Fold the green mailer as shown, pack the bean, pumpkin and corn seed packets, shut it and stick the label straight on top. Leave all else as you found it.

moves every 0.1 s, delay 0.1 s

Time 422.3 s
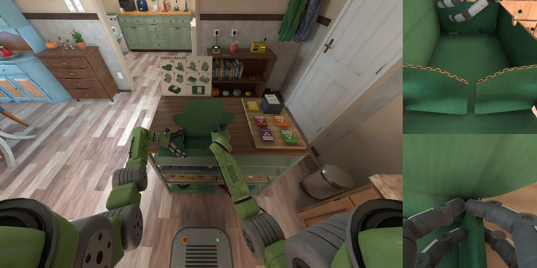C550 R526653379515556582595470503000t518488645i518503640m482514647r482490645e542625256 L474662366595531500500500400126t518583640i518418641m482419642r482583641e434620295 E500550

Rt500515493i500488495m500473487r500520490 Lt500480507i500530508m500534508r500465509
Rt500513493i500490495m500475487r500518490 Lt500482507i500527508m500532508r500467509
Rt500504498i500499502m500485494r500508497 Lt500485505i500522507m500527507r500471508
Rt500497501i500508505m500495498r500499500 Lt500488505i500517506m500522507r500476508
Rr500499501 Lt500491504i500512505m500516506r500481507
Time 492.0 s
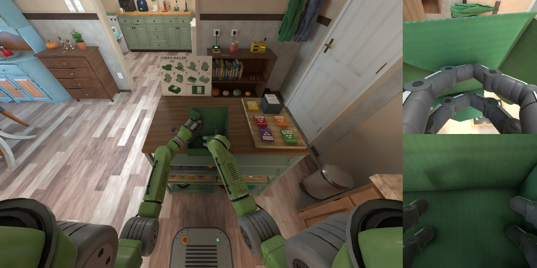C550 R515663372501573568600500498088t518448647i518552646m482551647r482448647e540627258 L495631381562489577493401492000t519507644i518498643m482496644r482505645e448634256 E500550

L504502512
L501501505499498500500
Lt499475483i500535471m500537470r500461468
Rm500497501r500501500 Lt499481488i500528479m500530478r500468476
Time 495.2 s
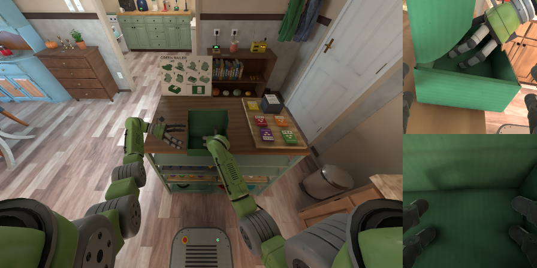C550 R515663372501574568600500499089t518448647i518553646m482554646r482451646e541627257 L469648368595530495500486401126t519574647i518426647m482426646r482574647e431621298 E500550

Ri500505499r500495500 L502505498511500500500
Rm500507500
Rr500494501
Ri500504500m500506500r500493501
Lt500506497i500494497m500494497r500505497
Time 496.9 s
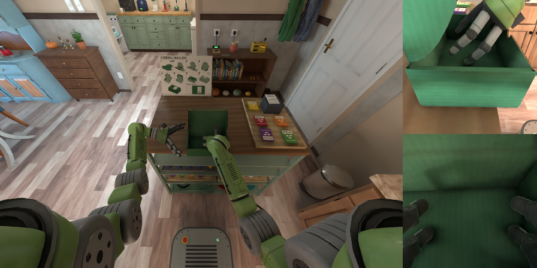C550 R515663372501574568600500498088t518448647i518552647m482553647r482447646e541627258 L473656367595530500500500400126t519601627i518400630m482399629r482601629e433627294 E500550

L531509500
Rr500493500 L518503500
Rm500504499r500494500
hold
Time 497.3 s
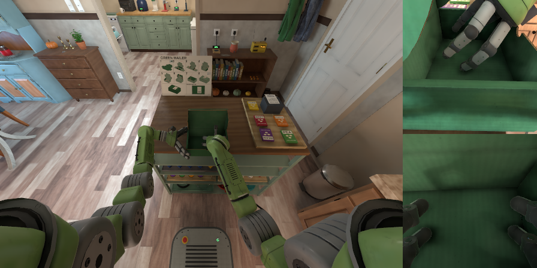C550 R515663372502574568600500498088t518448647i518552647m482553647r482446646e540627258 L483659367595530500500500400126t519601627i518399630m482399629r482601629e438630292 E500550

Rr500495500 Li500498498
Lt500494505i500499500m500507504r500493504
Rm500503500 Lt500489509i500500501m500512508r500488508
Rr500495500 Lt500489509i500501500m500513508r500487508
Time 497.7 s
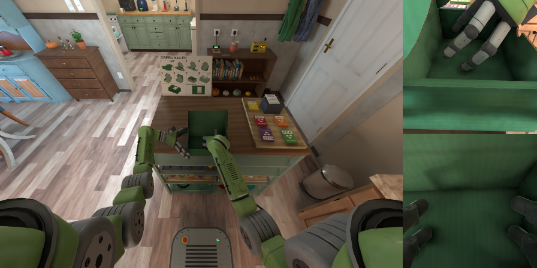C550 R515663372501574568600500499088t518448647i518552646m482553646r482446646e540627258 L483659367595530500500500400126t519598630i518398629m482402632r482598632e438630292 E500550

Lt500499501i500501500m500512508r500488508
Rr500496500 Lm500510507r500490507
Rm500502500 Lt500498501i500501500m500501501r500492506
Rr500496501 Lt500491506i500506505m500508504r500492504
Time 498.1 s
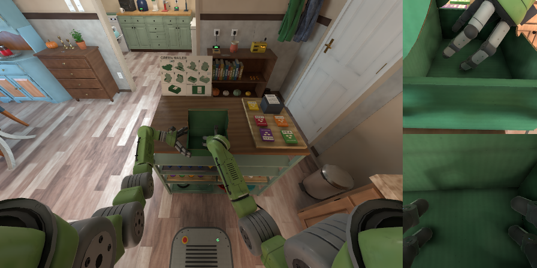C550 R515663372501574568600500499088t518448647i518552646m482553646r482447646e541627258 L483659367595530500500500400126t519595632i518400630m482411638r482588638e438630292 E500550

Lt500492505i500506505m500510504r500491504
Ri500502500r500497501 Lt500495503m500511505r500490504
Rm500501500 Li500505504r500492503
Lt500498501m500508504
Rr500497500
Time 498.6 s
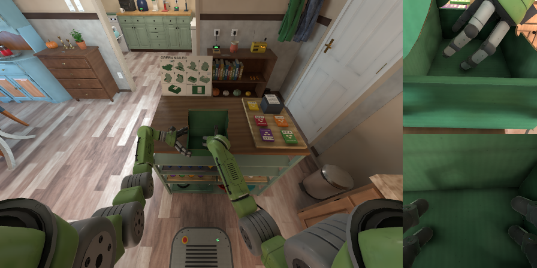C550 R515663372501574568600500499088t518448647i518553647m482553646r482447647e541627258 L483659367595530501501500400126t519591635i518403632m482414638r482585639e438630292 E500550

Rm500500501
hold
Rr500498500
hold
hold
Ri500501500m500500501r500499500
Rm500499500
hold
Rr500500501
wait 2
R502493496494499500500r500501501 Lt500498501i500504502m500508504r500492504
R501474492488499500500m500498501
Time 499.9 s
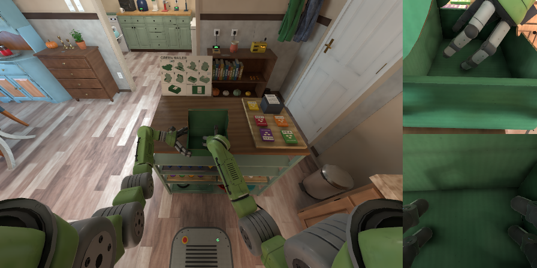C550 R515663372501574568600500499088t518448647i518552647m482553646r482447646e541627258 L483659367595530501501500400126t519591635i518403632m482414639r482585639e438630292 E500550

R499458490486499500500
R499456484484499500500i500499500m500499500r500501500 Li500501501r500492504
R500462479483499500500m500500499e495474519 Lm500508504
R504467477483499500500r500501499e496477519
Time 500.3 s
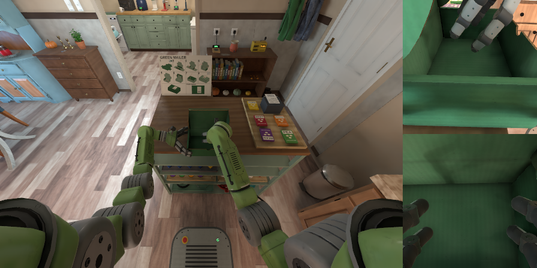C550 R515651366500585553600500500089t518448647i518553647m482551647r482447647e538619262 L483659366595531500500500400126t519591635i518405633m482415639r482584639e437630290 E500550

R517474480486500500500m500501500e501484514 Le500499501
R532480485489500500500e506491509
R543486491e511500506 Le500501501
R548488496e513501503 Lr500492504
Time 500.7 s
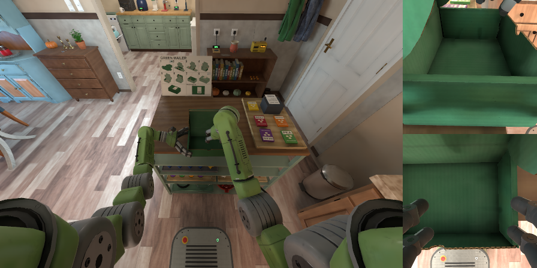C550 R521641358500593536600500501088t518448647i518552647m482552647r482448646e539614267 L483660366595530500500500400126t519590635i518404633m482415639r482584640e438630291 E500550

R550491497e514499500 Li500501501
R547491497e513498501 L499499499
R536490499 L493496499m500508504
R524489502501501500500 L486493499500501500500t500499501m500509504r500491504
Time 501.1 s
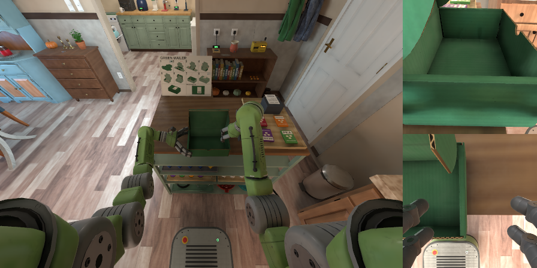C550 R540637357499594535600500501088t518448647i518552647m482552647r482448646e544614267 L483660366595530500500500400126t519590635i518404633m482415639r482584640e437630291 E500550

R517487504503501500500 L477493499500502500500i500503502m500510505r500490505
R515488504 L472496499500502500500t500498502i500504503m500512506r500488506
R515487504503500499500 L470499498500502500500i500505503m500513506r500486506
R515487504503500499500e504500508 L470499498500502501500t500497501i500505503m500515506r500485506
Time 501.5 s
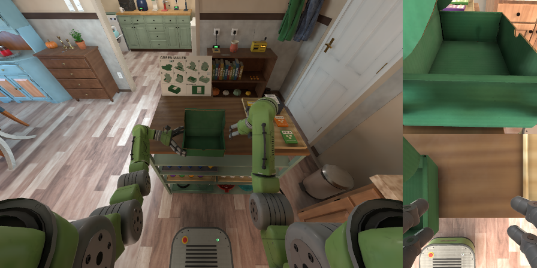C550 R549632358499593537600501500088t518448647i518552647m482552647r482448646e547612268 L474658366595530499499500400126t519589636i518405634m482416639r482584640e434627293 E500550

R516488504 L471499499500502501500t500497502i500505504m500517507r500483507
R515489503502501500500 L473499499500502500500t500496502i500505504m500518507r500482507
R509492502 L483499499500502500500t500496502i500506504m500519507r500480507
Re501503504 Lt500495502i500508505m500521508r500478508e496493505
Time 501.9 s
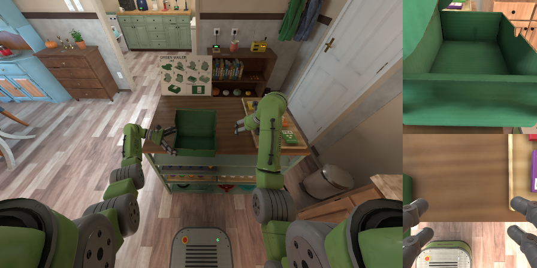C550 R555627360500592540600500500088t518448647i518552647m482552647r482448646e549611271 L463657366595530496496500400126t519588637i518406635m482416640r482583640e428623297 E500550

Lt500495502i500509505m500523508r500476508
R501499498 L501499498t500495503i500509506m500525509r500475509
R501500498 Lt500495503i500510506m500527509r500473509
Lt500495503i500511506m500528509r500471509
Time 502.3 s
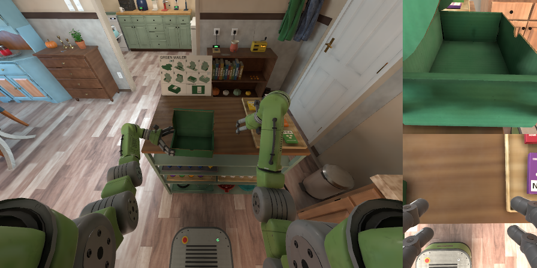C550 R556626361500591540600500499088t518448647i518552647m482552647r482448646e549611271 L461657366595530495495500400126t519586637i518408636m482417640r482582640e427621297 E500550

Lt500494503i500512506m500530509r500469509
R501500499 L500499498t500493504i500512507m500532510r500467510
Lt500492504i500512507m500533510r500465510
R501500499 L500499498t500492504i500513507m500535510r500463510
L500499498t500491504i500515508m500537510r500462510
Lt500491504i500516508m500539510r500460509
Lt500490504i500516508m500541510r500458509
Lt500490505i500518509m500543510r500456510 B502497501
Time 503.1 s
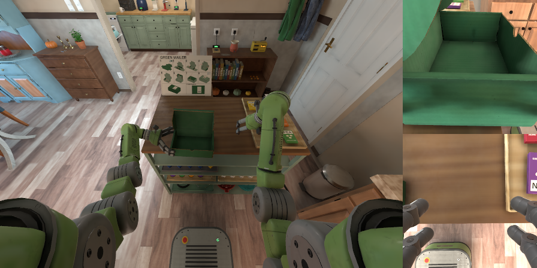C550 R556626361500592540600500499088t518448647i518552647m482552647r482448646e549612271 L460657365595530495495500400126t518583638i518411637m482418640r482581641e427622297 E500550

Lt500489505i500518509m500545510r500455509 B508490503
Lt500489505i500519510m500547510r500453509 B517478506
L504500501500500502500t500488505i500520509m500549509r500451508 B525467510
Lt500487505i500521509m500550509r500449508 B532457512
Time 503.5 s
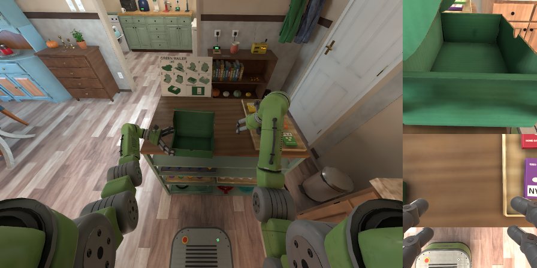C550 R557626362501591541600499499088t518448647i518552647m482552647r482448646e550612272 L462657367595530495495500400126t518583639i518411637m482418640r482581641e428621299 E500550

Lt500486506i500522510m500552509r500447509 B537452514
R503501501 Lt500486506i500522510m500554508r500448508 B540448515
Lt500485506i500523510m500555508r500446508 B539449515
Lt500484506i500524510r500444507 B536452514
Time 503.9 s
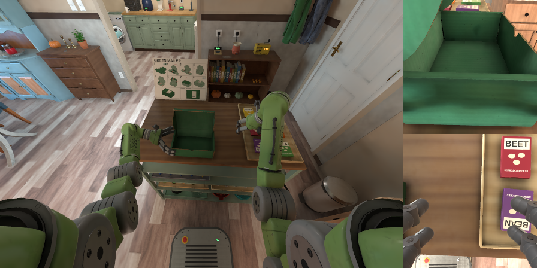C550 R556627361500592540600500499088t518448647i518552647m482552647r482448646e546612269 L460657365595531495495500400126t518582638i518413638m482419640r482580641e424621296 E500550

Lt500483507i500525511m500557508r500442508 B531460512
Lt500483507i500526511m500559508r500441507 B524469509
Lt500482507i500527511m500560507r500439506 B516479506
Lt501481507i500528511m500562507r500437506
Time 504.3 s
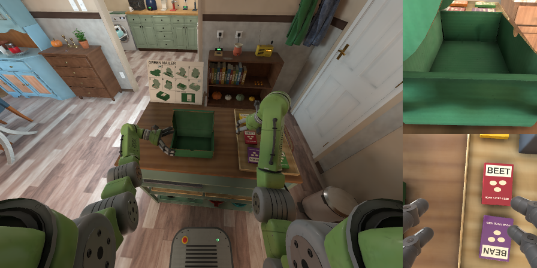C551 R555627360500592540600500499088t518448647i518552647m482552647r482448646e546612269 L460657365595531495495500400126t518582639i518413638m482419640r482580641e424622295 E500550

Lt501480507i500530511m500564506r500435505
Lt501479507i500531512m500566506r500434505
Lt500479507m500567505r500433504
hold
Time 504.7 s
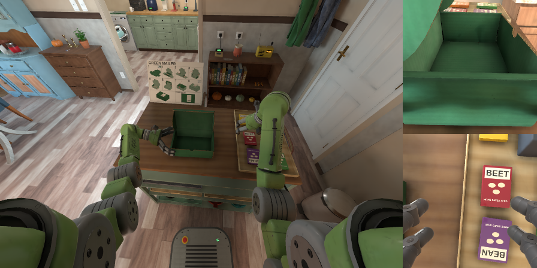C550 R556626361500591541600500500088t518448647i518552647m482552647r482448646e550612272 L461657365595530495495500400126t519581639i518414638m482419640r482580641e427622297 E500550

hold
hold
Li500529511m500568505r500432504
hold
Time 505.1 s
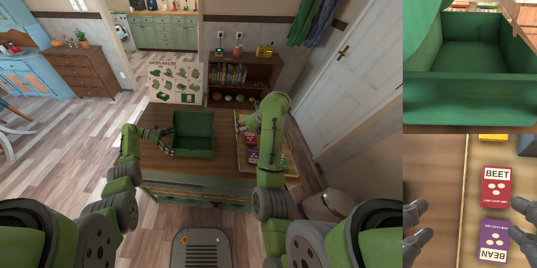C550 R556627361500592540600500499088t518448647i518552647m482552647r482448646e549612271 L460657365595530495495500400126t518581639i518414638m482419640r482580641e426621297 E500550

hold
hold
Rt500498500i500502500m500502500r500498500 L501502500500501501500t500481507i500528511m500569505r500431504e499490505
L501505501e498488507
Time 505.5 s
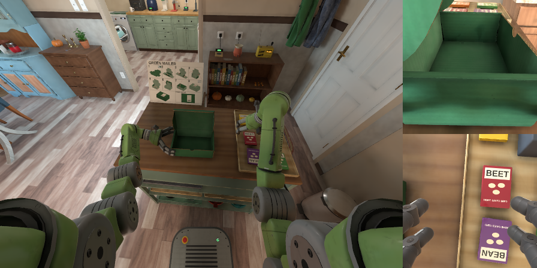C550 R556627361500591540600500499088t518448647i518552647m482552647r482448646e549612272 L461657365595530495495500400126t518581639i518414638m482419640r482579641e427622297 E500550

Rr500498500 L501506501
L501507500i500527510m500570504r500431503
L502504500
L501503499500500503500
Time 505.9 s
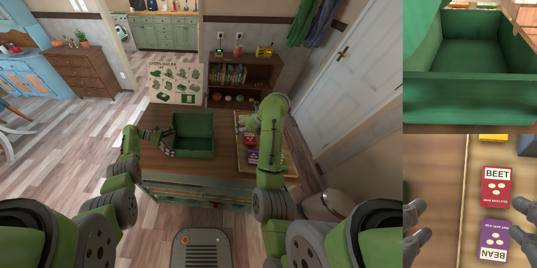C550 R556628361500591540600500499091t518446647i518554647m482554647r482447646e549612271 L461660366596529494494500400126t518581639i518414637m482419640r482579641e426619300 E500550

hold
Lt501481506i500526511m500571504r500430503
hold
hold
L501502499
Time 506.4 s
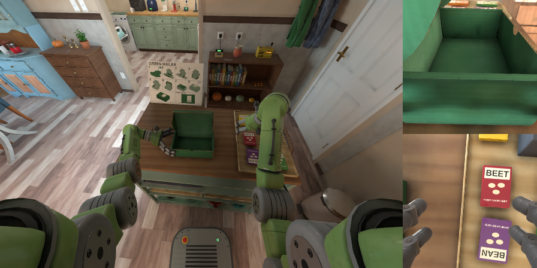C550 R556628361500591540600500499091t518446647i518554647m482554647r482447646e549612272 L461660367595530494494500400126t519581638i518414637m482419640r482579641e426619301 E500550

R501499501 Lt500482507m500572504r500429503
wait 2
R500500499
hold
R506504492497502500500
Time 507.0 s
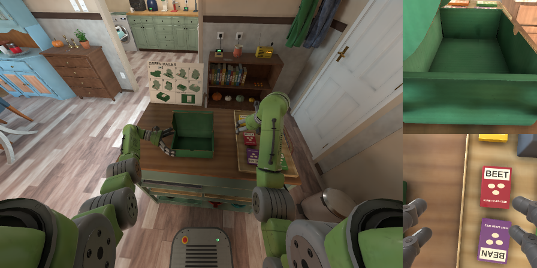C550 R556628361500592540600500499091t518446647i518554647m482554647r482447646e549612272 L461660367595530494494500400126t519581638i518414637m482419640r482579641e426619300 E500550

R515511478492505501500
R523518467488507501500e505499487
R526520463487508501500e505499486
R524524467487507501500e504502488
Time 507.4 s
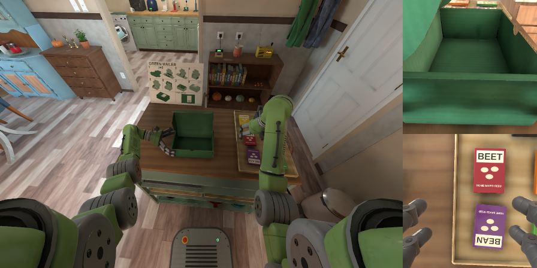C550 R561632354501595532600501494091t518446647i518554647m482554647r482447646e550612269 L461660367595530494494500400126t519581638i518414637m482419640r482579641e426619300 E500550

R519530473489506501500
R512529482493504500500
R506515491
R502504497499500500500
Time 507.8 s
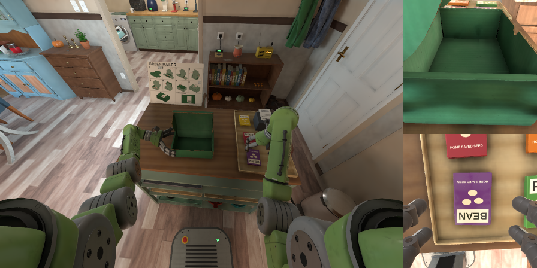C550 R569643342502598518599500485091t518446647i518554647m482554647r482447646e551615263 L461661367595530494494500400126t519581638i518414637m482419640r482579641e426619301 E500550

hold
hold
R500518501
R500535502500501500500
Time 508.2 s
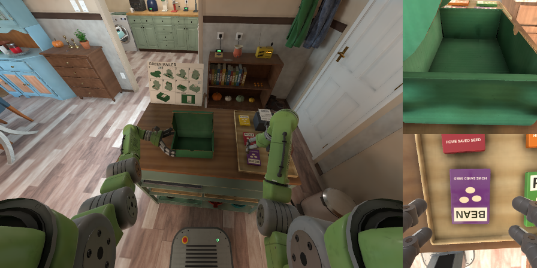C550 R569644342502598517599500485091t518446647i518554647m482554647r482447646e551615263 L461661367595530494494500400126t519581638i518414637m482419640r482579641e426619301 E500550

R500541502
R500534501
R500527500
R500520499
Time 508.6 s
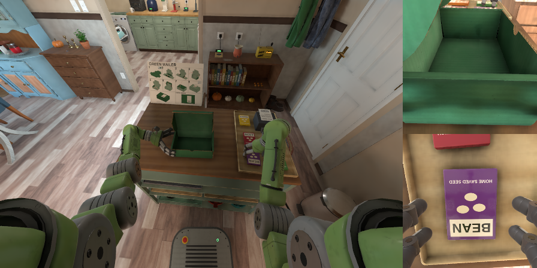C550 R569658343502599517599500484092t518446647i518554647m482554647r482447646e551622261 L461661367595530494494500400126t519581638i518414637m482419640r482579641e426619301 E500550

R500510500
R500504499500501500500e500505501
hold
hold
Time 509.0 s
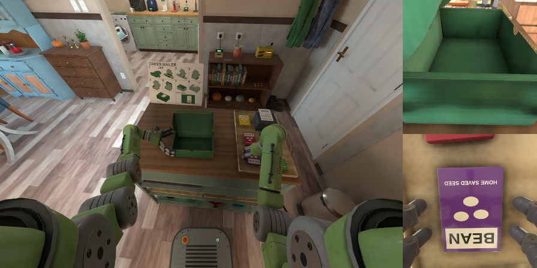C550 R569664343503599517599500484092t518446647i518554647m482554647r482447646e550625260 L461661367595530494494500400126t519581638i518414637m482419640r482579641e426619301 E500550

Rt500504500i500497500m500498500r500503500
Rt500510500i500492500m500492500r500509500
Rt500513500i500488500m500489500r500513500
Rt500509500i500488500m500489500r500513500
